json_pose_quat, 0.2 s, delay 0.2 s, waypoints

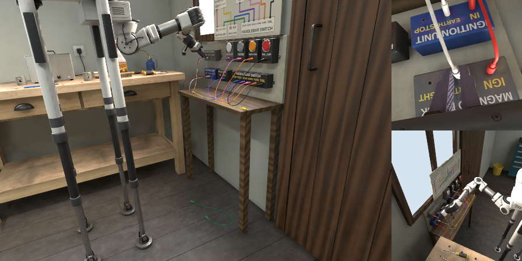R 826 215 995, 72 -3 -69, 5 100 1, 11. Base. Camera -112 -1271 1061, 46 82 -33, 86 -50 -5
{"arm": {"position": [0.826, 0.215, 0.995], "rotation": [0.394, 0.025, 0.919, -0.004], "gripper": 0.011}, "base": [0.000, 0.000, 0.000]}

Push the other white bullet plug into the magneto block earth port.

{"arm": {"position": [0.845, 0.213, 0.995], "rotation": [0.391, 0.024, 0.920, -0.007], "gripper": 0.000}, "base": [-0.001, 0.000, 0.000]}
